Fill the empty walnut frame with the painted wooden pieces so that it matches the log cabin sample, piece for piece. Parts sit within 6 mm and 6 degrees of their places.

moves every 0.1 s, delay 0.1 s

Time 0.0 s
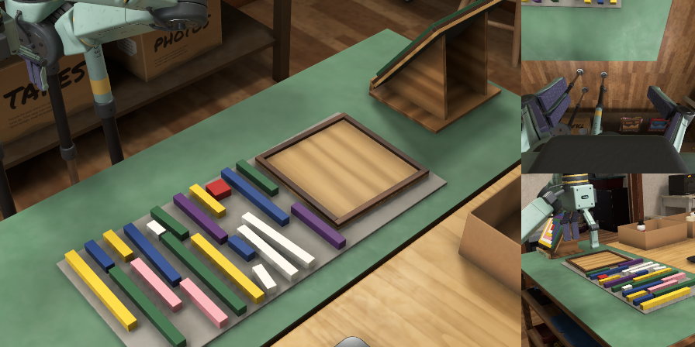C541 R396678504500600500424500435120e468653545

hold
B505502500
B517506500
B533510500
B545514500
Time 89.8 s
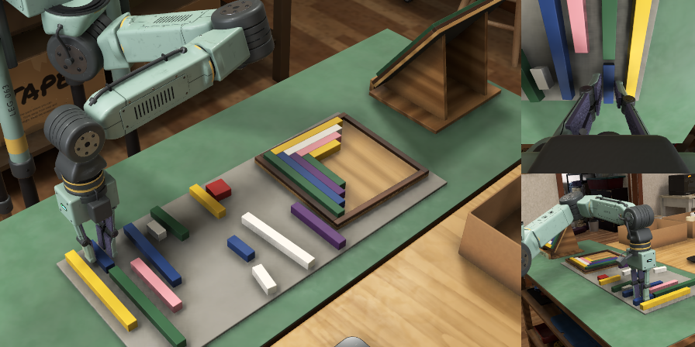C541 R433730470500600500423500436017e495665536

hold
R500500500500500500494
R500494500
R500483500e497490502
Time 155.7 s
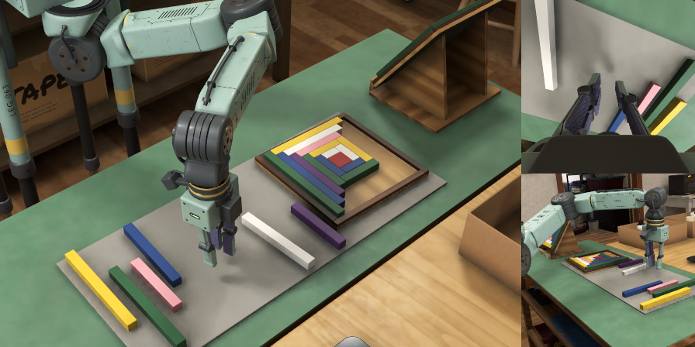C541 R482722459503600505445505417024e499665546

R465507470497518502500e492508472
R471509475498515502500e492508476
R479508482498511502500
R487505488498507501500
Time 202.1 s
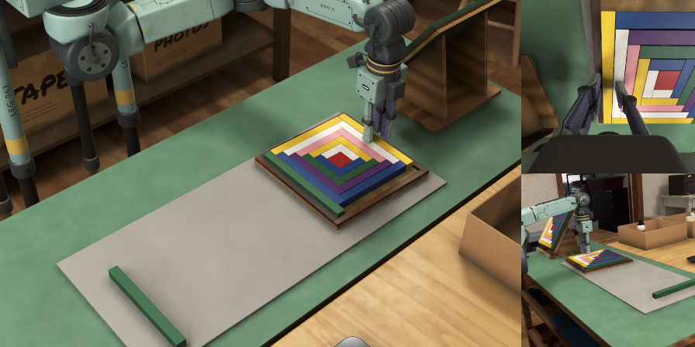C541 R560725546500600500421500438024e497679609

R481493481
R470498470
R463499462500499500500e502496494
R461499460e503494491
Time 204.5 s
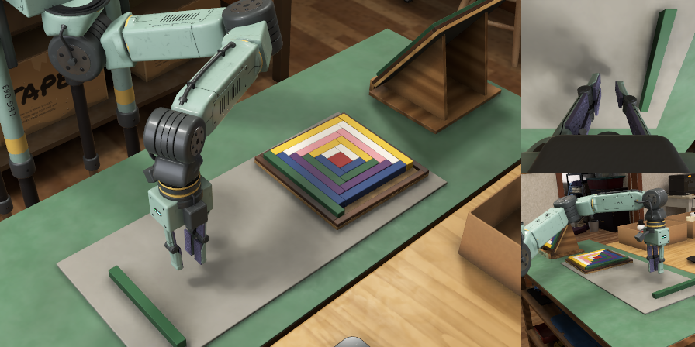C541 R470722456500600500423500436024e498668542

R471508471e485503466
R480508479
R487506487
R494503494
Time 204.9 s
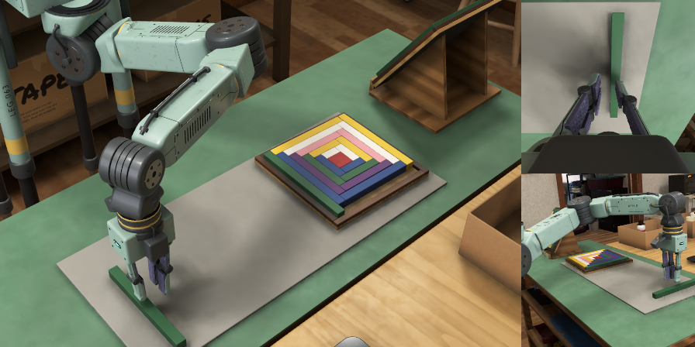C541 R458725444500600500423500436024e492669527

hold
R500500500500499500500
hold
hold
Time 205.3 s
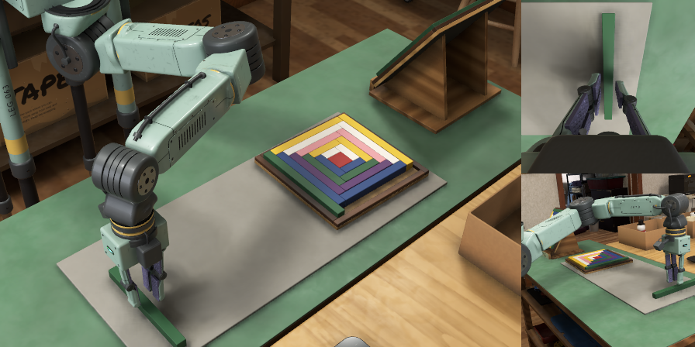C541 R456726443500600500423500436024e491670526

hold
R500504500
R500508500
R500511500
R500509500
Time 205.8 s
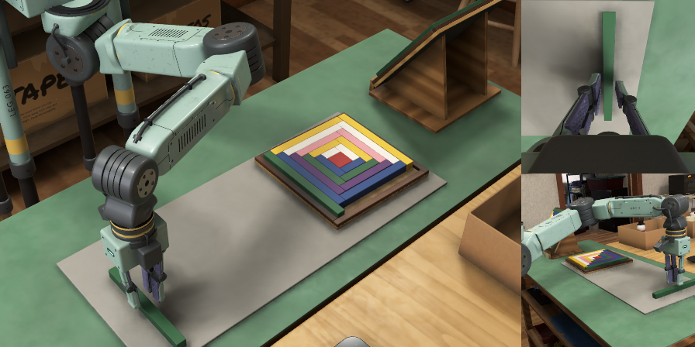C541 R456727443500600500423500436024e492671526

R500506500
hold
hold
R500500500500500500489
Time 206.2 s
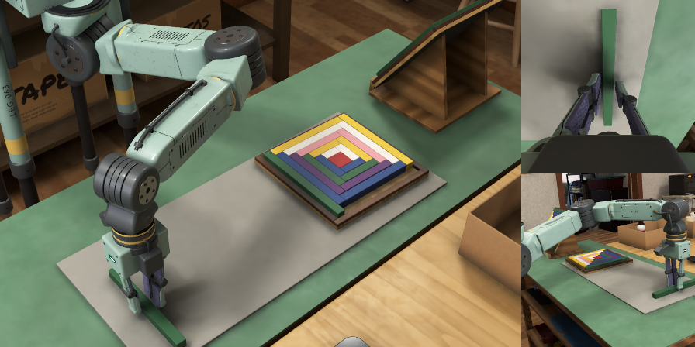C541 R456730443500600500424500436024e492672526

hold
hold
hold
hold
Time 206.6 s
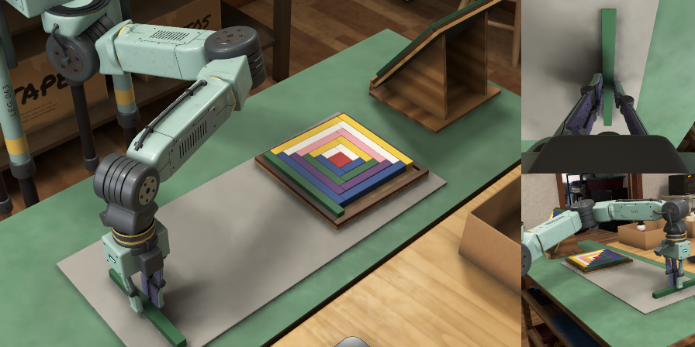C541 R456730443500600500424500436017e492672526

R500500500500500500494
R500498500
R500488500
R501478501500499500500
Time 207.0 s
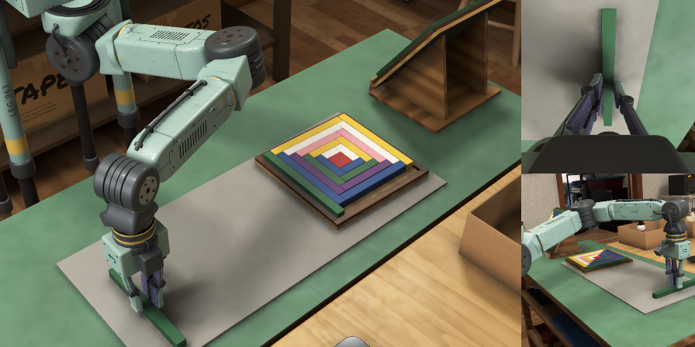C541 R456730443500600500424500436017e492672526

R508476505500496500500e500485508
R517481511500493500500
R531487520500487500500
R542492528500482500500
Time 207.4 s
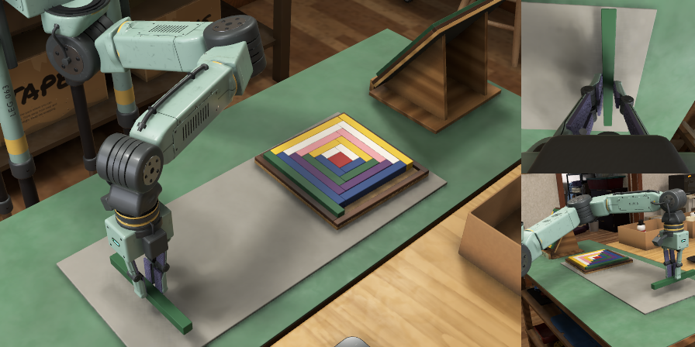C541 R459721445500600500427500432017e492667529

R549497532500480500500e516496542
R548499532500480500500e513495541
R549499532501479500500e511496540
R548499532501479500500e509498538
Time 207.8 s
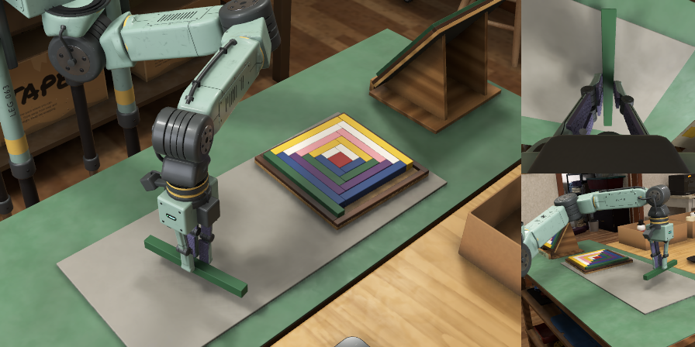C541 R478719457500600499448499415017e499666545

R548500532500480500500e507500536
R549500533500479499500e505499536
R548500532500480500500e503499532
R548500531501480500500e501498529
